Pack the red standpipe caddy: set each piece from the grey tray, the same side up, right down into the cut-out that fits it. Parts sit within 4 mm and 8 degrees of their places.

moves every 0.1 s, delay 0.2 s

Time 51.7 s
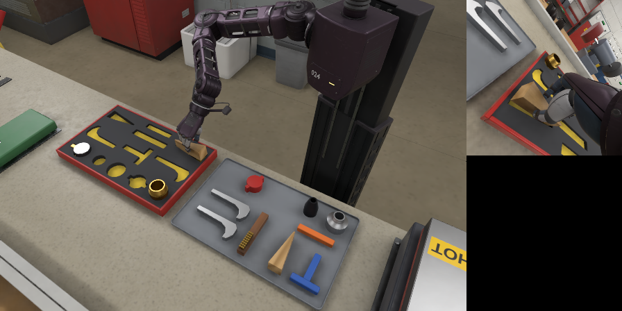C547 R465696444489599504446498416012t513521605i513555606m505537556r492535550l482534546e479636527

R503506498503500506500
R503505498503500506500
R503505498503500504500
R503505498502500503500
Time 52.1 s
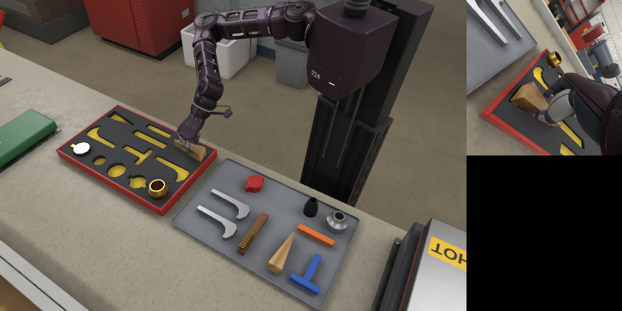C547 R465698444485599508446498416012t513521605i513555606m505537556r492535550l482534546e479637525

R502506499
R501505499
hold
R501499500
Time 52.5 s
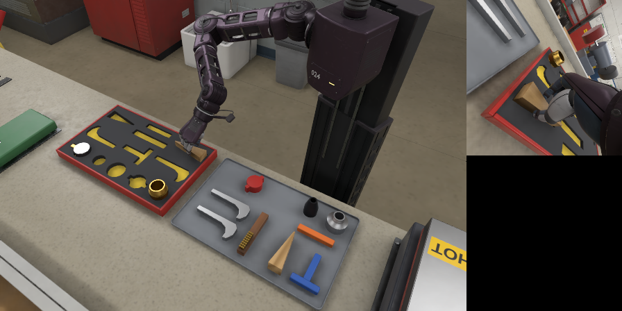C547 R466700443480597510446498416012t513521605i513555606m505537556r492535550l482534546e479639523

hold
hold
R501500499
hold
hold
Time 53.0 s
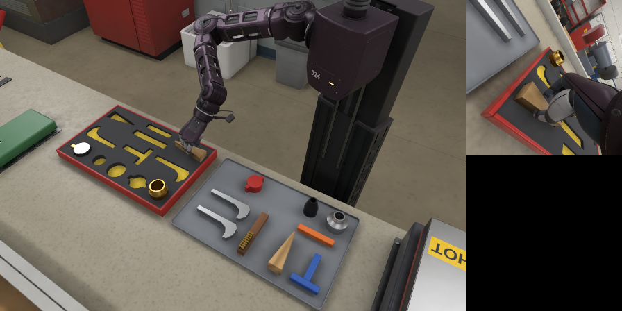C547 R466701443480597510446498416012t512521605i513555606m505537556r492535550l482534546e479639523

Rt502507498i501494498
Rt501503499i500497499
R501498500t500499500i500501500
R501493500t500498500i500502500
R502487498500500499500t500496500i500504500
R505481488498500497500t500493500i500508500m500500502r500500501l500500501
R509477477496500493500t500496500r500498503l500499502
R514483464494500489500i500504500m500500505r500499504
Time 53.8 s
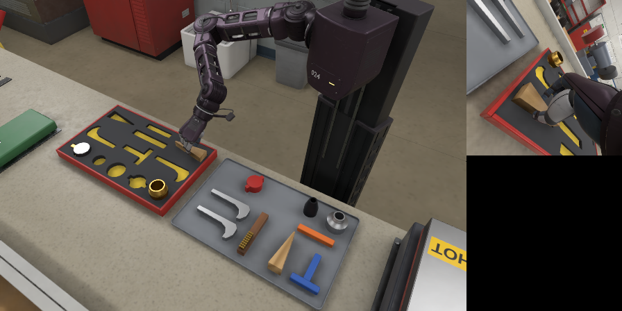C547 R466699443480597510447498415015t513519605i513556606m505537556r492535550l482534546e479638524

R518491455492500486500t500501500r500499504l501499502
R520498450490500484500m500500503r500500502l500500501
R520499449490500484500m500500502r500500502l500500501e498507466
R520500449490500484500l500500501
